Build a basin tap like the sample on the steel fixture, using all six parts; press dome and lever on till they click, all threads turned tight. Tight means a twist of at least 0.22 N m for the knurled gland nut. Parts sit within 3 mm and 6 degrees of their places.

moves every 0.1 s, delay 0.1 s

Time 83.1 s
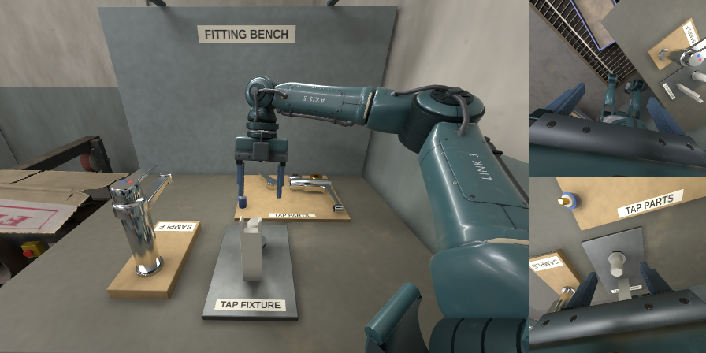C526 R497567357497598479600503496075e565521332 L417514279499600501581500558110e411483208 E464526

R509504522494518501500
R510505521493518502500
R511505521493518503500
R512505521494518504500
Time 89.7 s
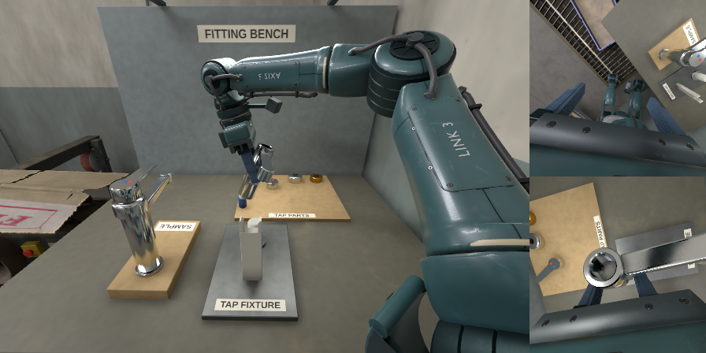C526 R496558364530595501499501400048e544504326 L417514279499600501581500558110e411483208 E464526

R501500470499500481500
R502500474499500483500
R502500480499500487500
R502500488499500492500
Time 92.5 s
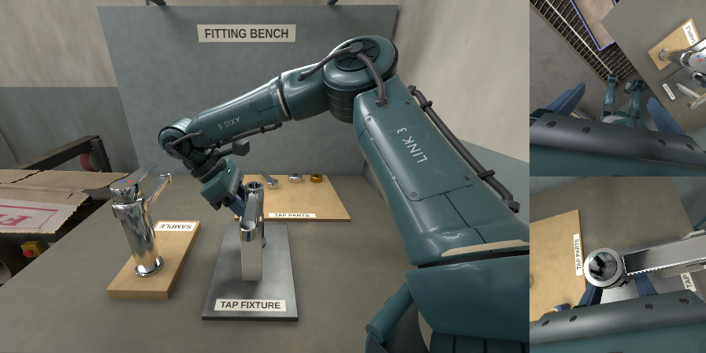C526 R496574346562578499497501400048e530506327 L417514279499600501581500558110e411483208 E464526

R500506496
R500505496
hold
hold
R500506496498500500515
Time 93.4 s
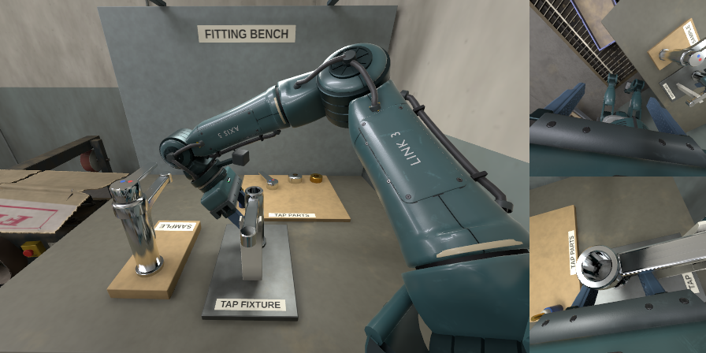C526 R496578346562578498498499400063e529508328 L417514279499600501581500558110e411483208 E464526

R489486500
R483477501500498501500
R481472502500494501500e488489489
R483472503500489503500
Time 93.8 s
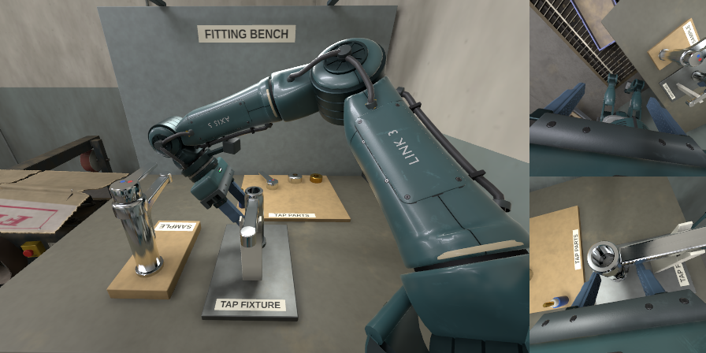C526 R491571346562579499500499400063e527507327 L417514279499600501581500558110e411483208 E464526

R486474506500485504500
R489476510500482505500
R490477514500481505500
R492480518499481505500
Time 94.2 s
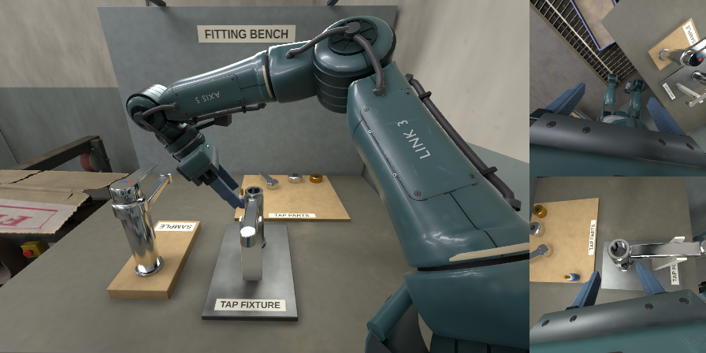C526 R485560349556582513523500403063e525502323 L417514279499600501581500558110e411483208 E464526

R493485523498480505500
R495490527498480505500
R497496528498481505500
R499501529498481505500
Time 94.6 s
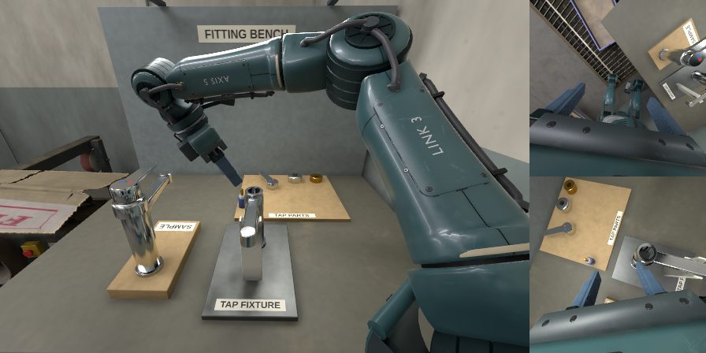C526 R482554359544586525549499413063e529501323 L417514279499600501581500558110e411483208 E464526

R500506529497481505500
R500509528497481504500
R501511527497480504500
R501513525497480504500
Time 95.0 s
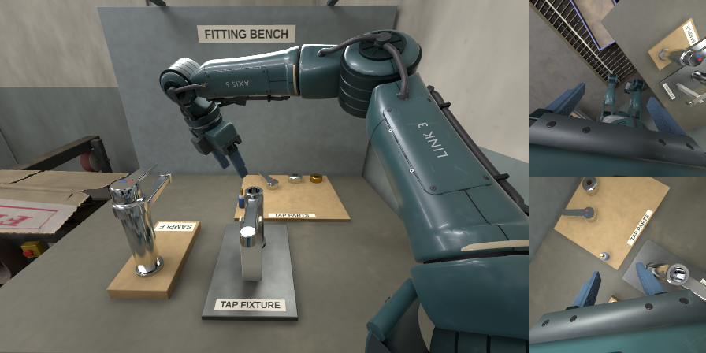C526 R482557371531590531571499430063e535504327 L417514279499600501581500558110e411483208 E464526

R502514524496481504500
R502516522496481503500
R502518520496481503500
R501517515497483503500
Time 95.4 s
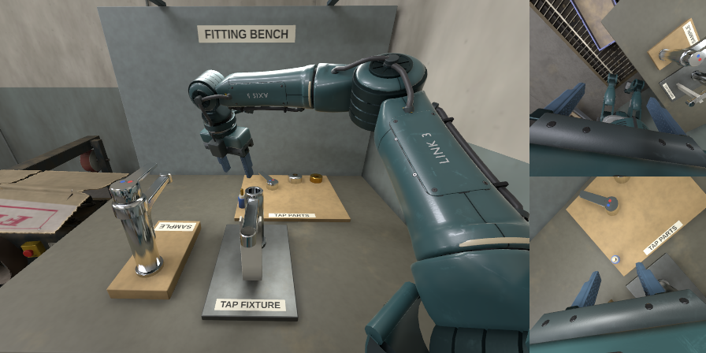C526 R483563381517593532588500453063e541510331 L417514279499600501581500558110e411483208 E464526

R501515510497487502500
R500510505498492501500
R500505502
R500501500500499500500e500497498
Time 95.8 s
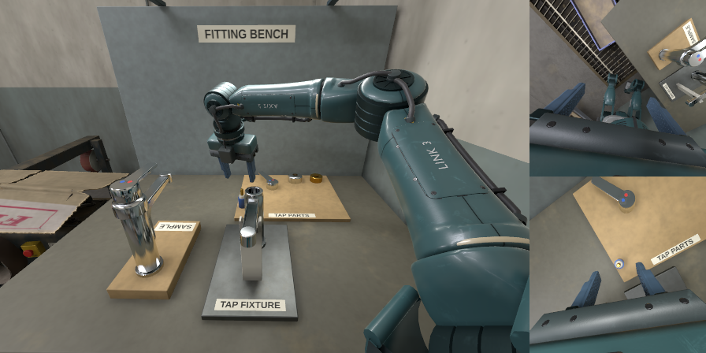C526 R484569385510595531595500468063e545515333 L417514279499600501581500558110e411483208 E464526

hold
hold
hold
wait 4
R500510503500500500463
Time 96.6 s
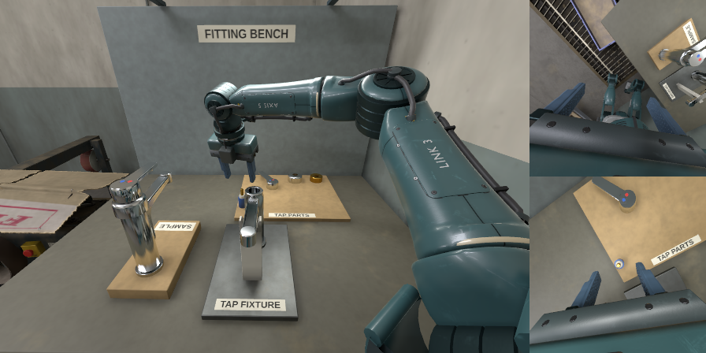C526 R484569385510595531595500469063e545514333 L417514279499600501581500558110e411483208 E464526

R501520505
R502525505e502514507
R502523505e504516507
R502519504e502514506
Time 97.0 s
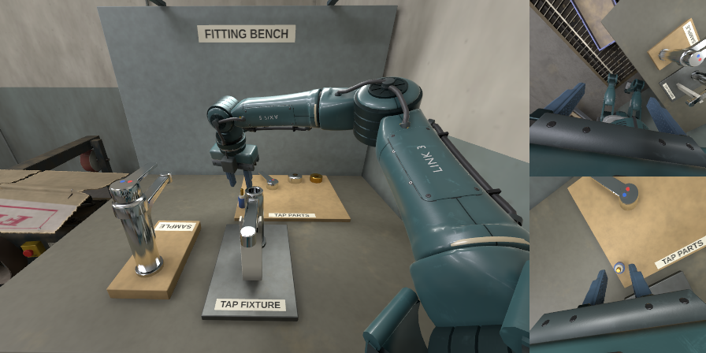C526 R484577386510595531595500469034e545517334 L417514279499600501581500558110e411483208 E464526

R501515502
R500509501
hold
hold
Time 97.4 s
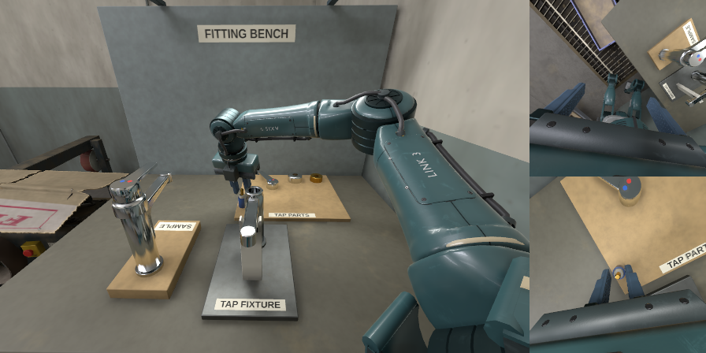C526 R485582387510595531595500469026e546521336 L417514279499600501581500558110e411483208 E464526

hold
R500500500500500500494
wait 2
R500500500500500500494
hold
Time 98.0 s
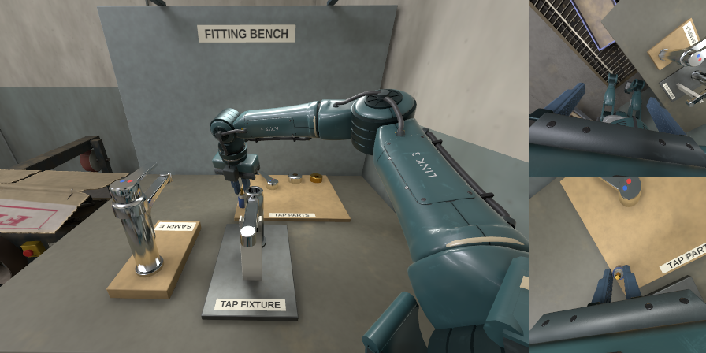C526 R485582387510595531595500469020e546521336 L417514279499600501581500558110e411483208 E464526

R500500500500500500495
hold
R500500500500500500497
hold
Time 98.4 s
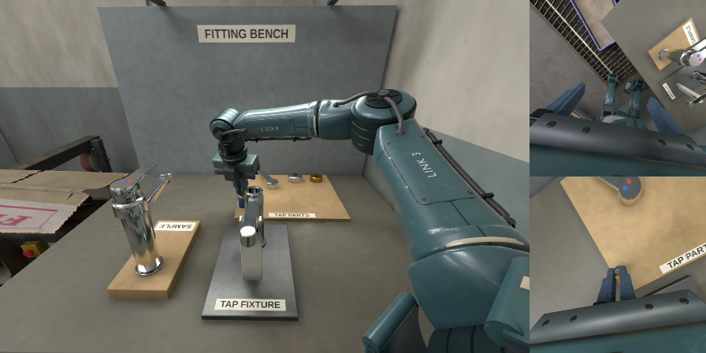C526 R485582387510595531595500469008e546521336 L417514279499600501581500558110e411483208 E464526

hold
R500494500
R500483500
R500470497500502500500
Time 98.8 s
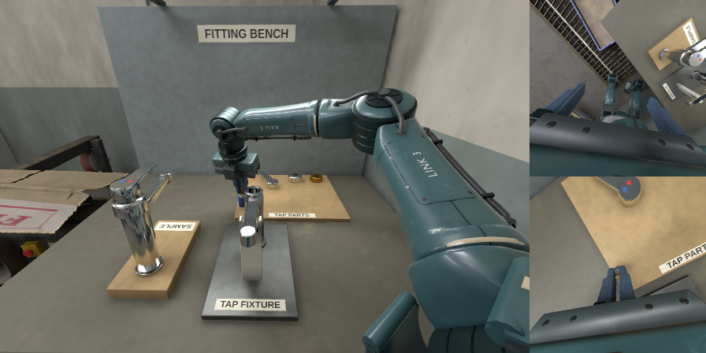C526 R485580387510595531595500469008e546521336 L417514279499600501581500558110e411483208 E464526

R501460491500504500500
R503456482500506500500
R504455472500507500500
R505459464500508499500
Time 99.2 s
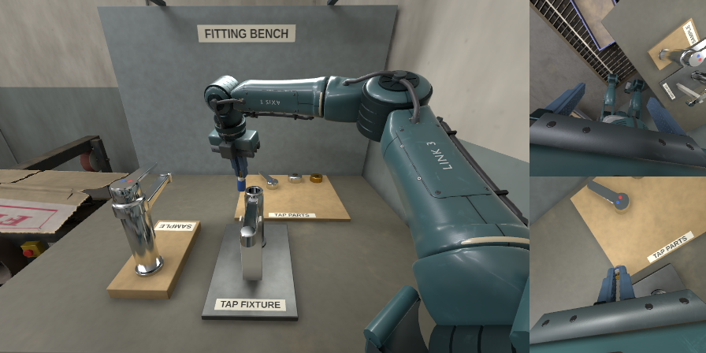C526 R485564382512595530593500463008e546515333 L417514279499600501581500558110e411483208 E464526

R505462459500508499500
R505465456499508500500e508478485
R506469454499508500500
R506473452500508500500
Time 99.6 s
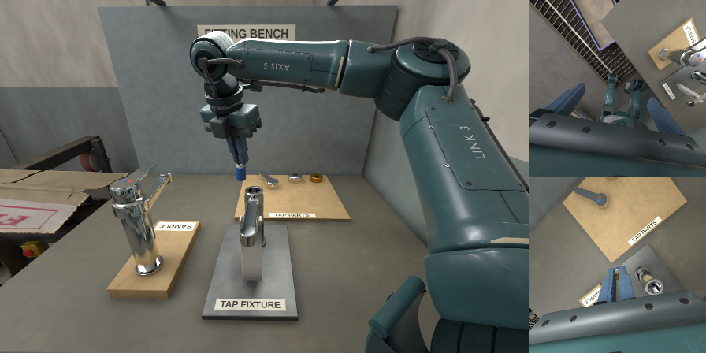C526 R487548364515595528588501452008e550506328 L417514279499600501581500558110e411483208 E464526

R506477449500508499500
R506486456499507499500
R504497466499505500500
R503504480499504500500
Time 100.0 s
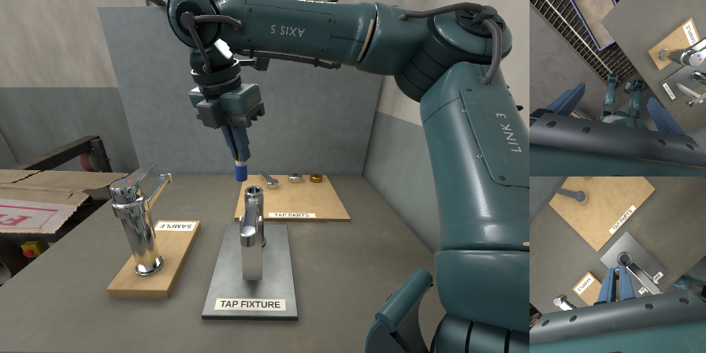C526 R489540347518594527583500444008e553499322 L417514279499600501581500558110e411483208 E464526

R501503492499502500500
hold
hold
hold
R505501508
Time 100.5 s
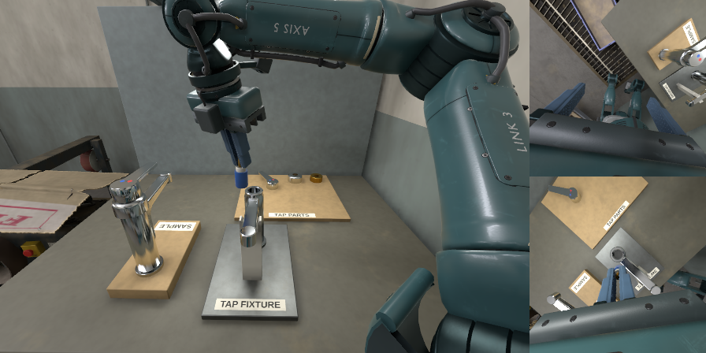C526 R490540341519595526581500441008e554499321 L417514279499600501581500558110e411483208 E464526

R510502515
R512506517
R510509514
R506511509
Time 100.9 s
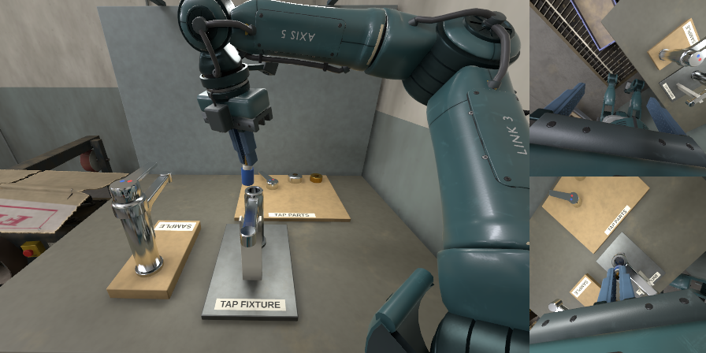C526 R493542346519595526581500441008e557501322 L417514279499600501581500558110e411483208 E464526

R503512504
R501512501e502501501
R500512500
R500511499
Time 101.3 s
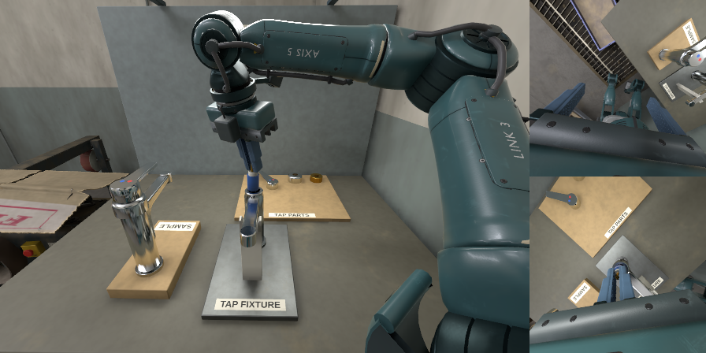C526 R495547349519595526581500441008e559503324 L417514279499600501581500558110e411483208 E464526

R500513500
R500514500
R500513500
R500509500
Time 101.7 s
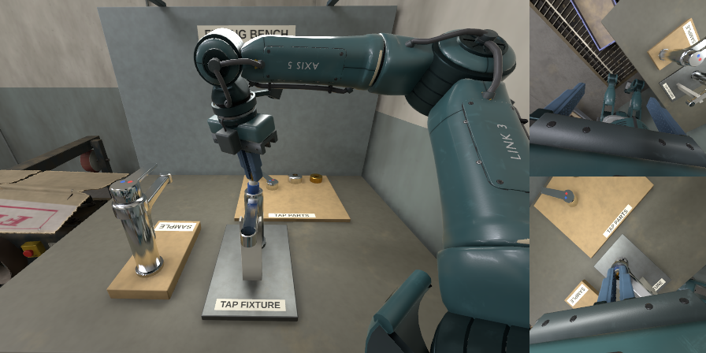C526 R495552349519595526581500441008e559505325 L417514279499600501581500558110e411483208 E464526

hold
hold
R500503501500500500540
R500503501500500500540
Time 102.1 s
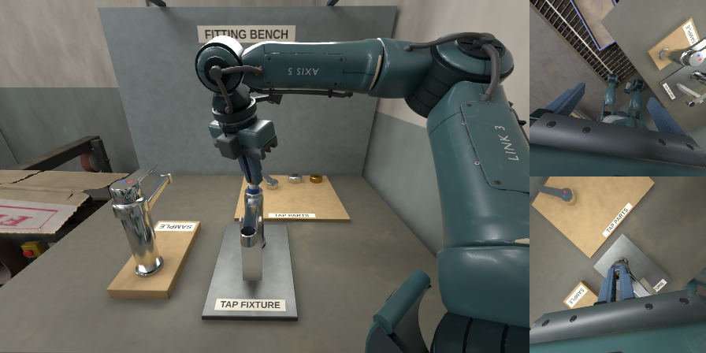C526 R495553349519595526581500441008e559505325 L417514279499600501581500558110e411483208 E464526

R500503500499500500540
R501503499499500500540
R501503500500500500536
hold
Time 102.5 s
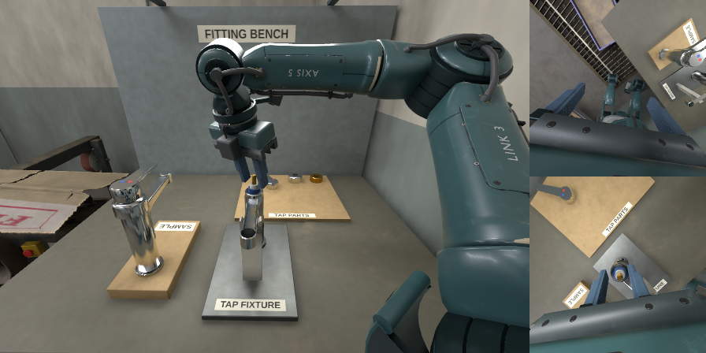C526 R495554348519595526581500441040e559505325 L417514279499600501581500558110e411483208 E464526

hold
hold
hold
hold
R500494500
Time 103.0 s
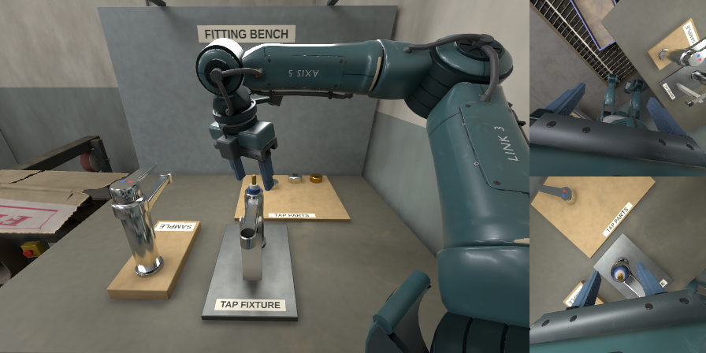C526 R495554349519595526581500441062e559505325 L417514279499600501581500558110e411483208 E464526

R501483502
R508482512
R519491529501499499500
R528502543
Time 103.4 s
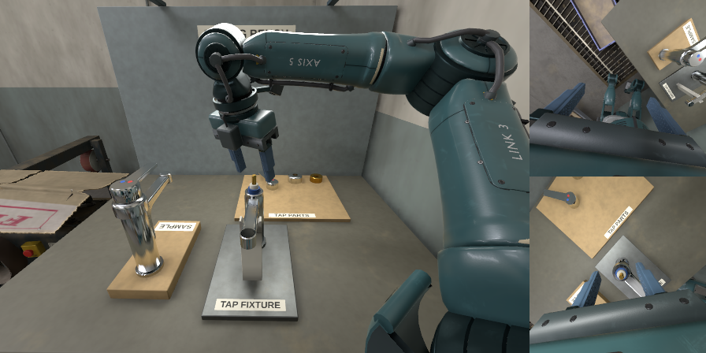C526 R495549349519595526581500441062e560505324 L417514279499600501581500558110e411483208 E464526

R530509547502500499500e517513503
R530512546502500499500
R529513546502499499500
R529515546502499499500
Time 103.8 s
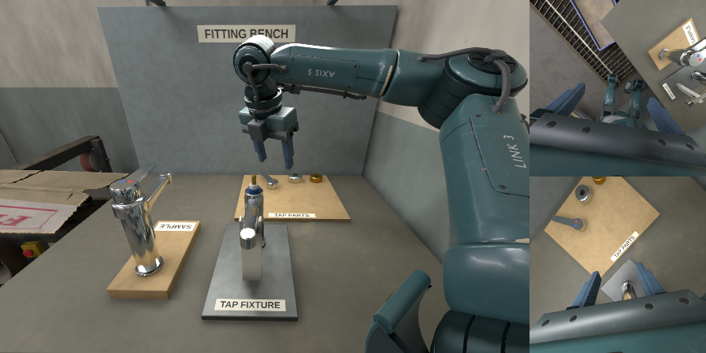C526 R508551369520594528581500442062e567510326 L417514279499600501581500558110e411483208 E464526

R529516546503500499500
R529516545503500499500
R529516546502499499500
R529517545502499499500
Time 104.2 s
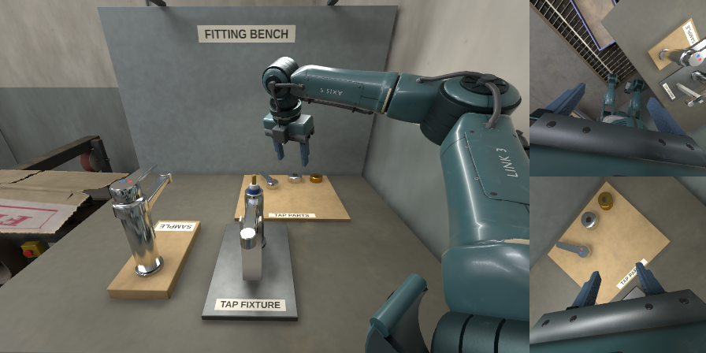C526 R521558388521593530582500442062e571517328 L417514279499600501581500558110e411483208 E464526

R529519545502500499500
R529519545502500499500
R528519544503499499500e491518512
R527520544503499499500e488520512
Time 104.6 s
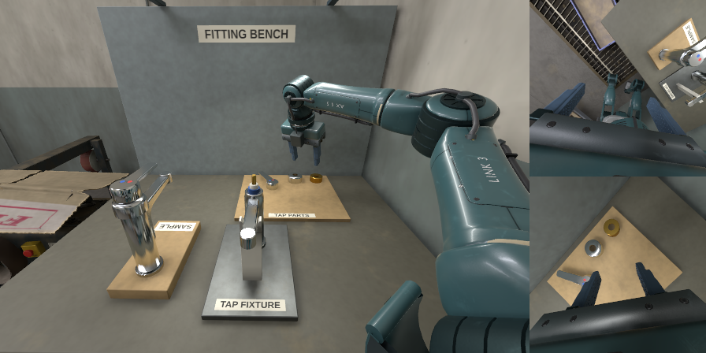C526 R534565407522592532582500443062e569522331 L417514279499600501581500558110e411483208 E464526

R527523543502500499500
R522522536502500499500
R515519526502499499500
R508513515
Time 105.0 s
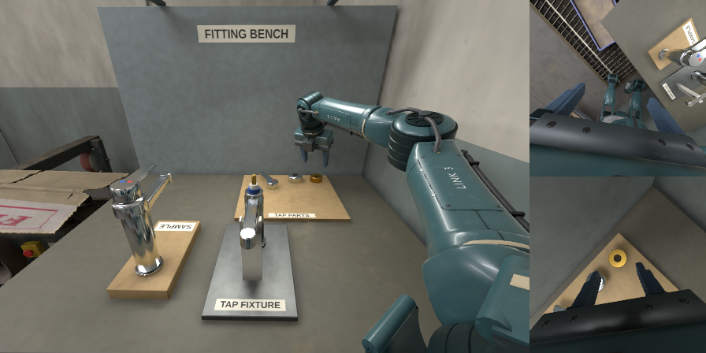C526 R546574424524591534582499443062e562530336 L417514279499600501581500558110e411483208 E464526

R502506507
R499501502501500500500
hold
hold
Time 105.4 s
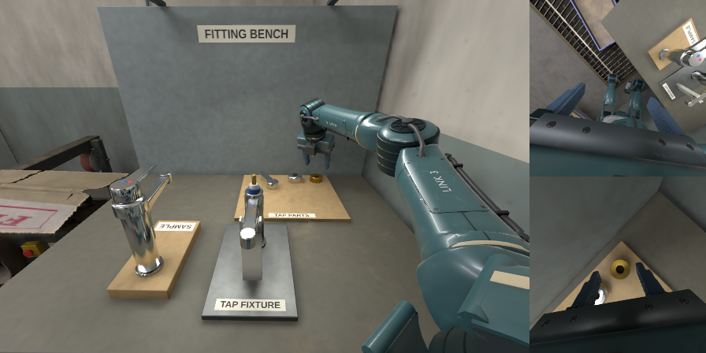C526 R548578428524590535583500444062e560532337 L417514279499600501581500558110e411483208 E464526

R501509500500500500496
R501518501
R502523502
R502522502
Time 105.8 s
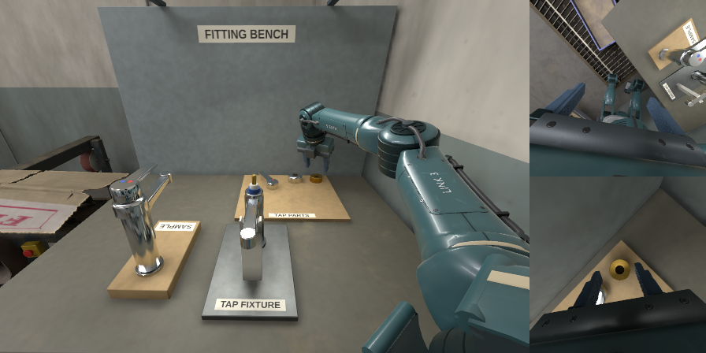C526 R548581428524590536583500444058e560534338 L417514279499600501581500558110e411483208 E464526

R502519502
R502515502
R501508502
hold
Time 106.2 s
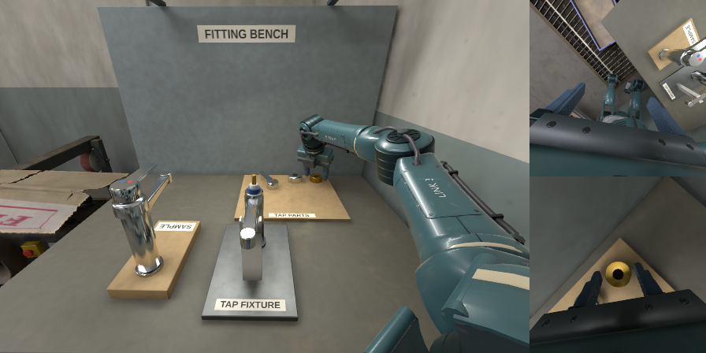C526 R549590429524590536583500444058e560537338 L417514279499600501581500558110e411483208 E464526

hold
hold
R500500500500500500460
R500500500500500500460
R500500500500500500460
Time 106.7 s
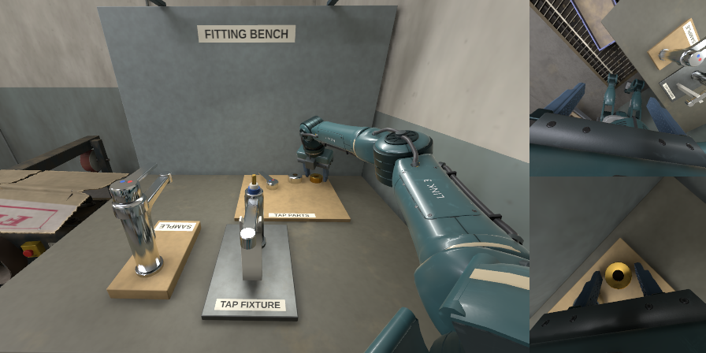C526 R549590429524590536583500444054e560538338 L417514279499600501581500558110e411483208 E464526

R500500500500500500460
R500498500500500500490
R500489500500500500490
R500477500500500500490
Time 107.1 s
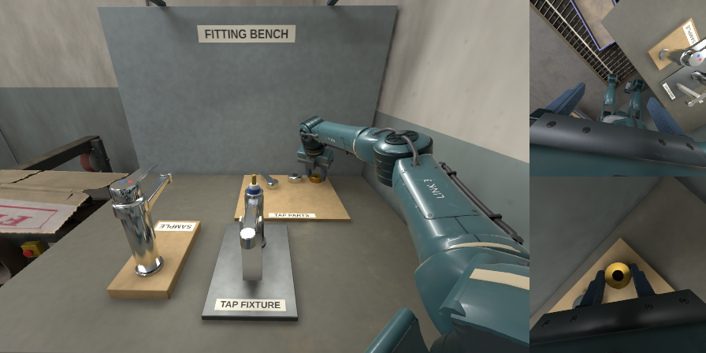C526 R549590429524590535583500444044e560538338 L417514279499600501581500558110e411483208 E464526

R498464498500497500500
R496455495500494500500
R494451490500492500500
R492450485500491500500
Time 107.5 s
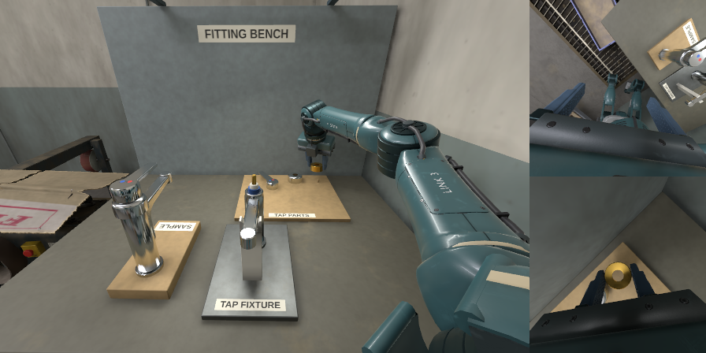C526 R548576428523590536585500448044e560532337 L417514279499600501581500558110e411483208 E464526

R488451479500491500500
R485454474500491500500e515479488
R483457470500490500500
R481460466500490500500
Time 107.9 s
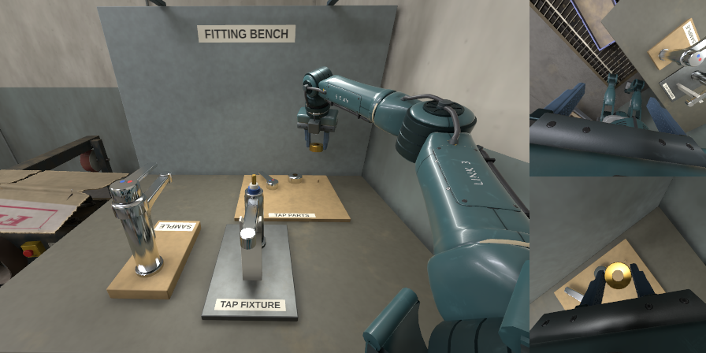C526 R543556420518590539591500459044e566524333 L417514279499600501581500558110e411483208 E464526

R479464463500491500500
R478467462500491500500
R477470460499491500500
R477473458499491500500
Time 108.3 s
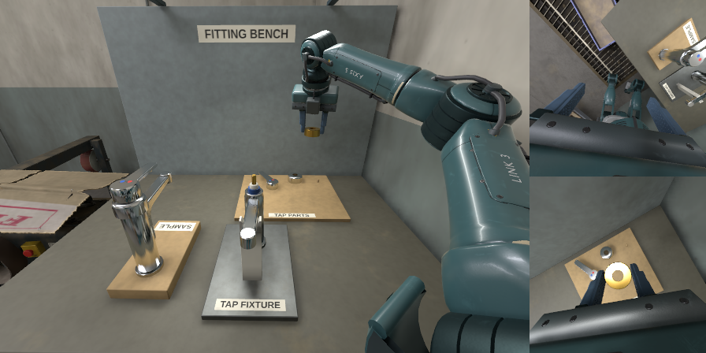C526 R536542407513590542596500471044e573518328 L417514279499600501581500558110e411483208 E464526

R476476456499491500500e506489491
R475479455500491500500e505489491
R474482454500490500500e503490493
R474485454499490500500e501491494
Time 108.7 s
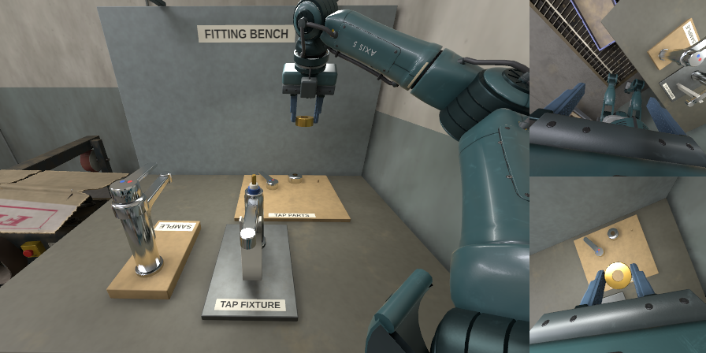C526 R524529387507590543599500485044e576514324 L417514279499600501581500558110e411483208 E464526

R473488453499491500500
R472491452499491500500
R472496451499491500500
R473501452499490500500
